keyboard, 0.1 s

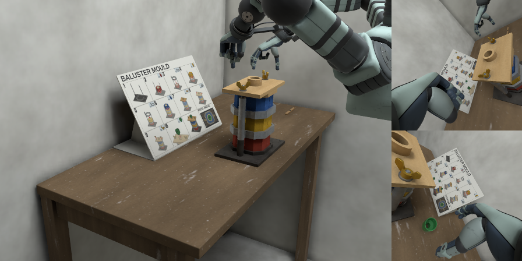R 263 351 1572, -2 100 0, -99 -1 13, 75, tips 12 -4 104, 20 83 105, 5 83 105, -8 34 55. L 107 264 1200, -4 99 10, 40 11 -91, 0, tips 18 -37 68, 14 -41 104, 5 -37 63, -8 -34 55. Base. Camera 598, 0 36 93, 100 0 0

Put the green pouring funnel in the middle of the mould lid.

R> a14 f21 w1 q1 z2 L> a13 s21 k1 q3
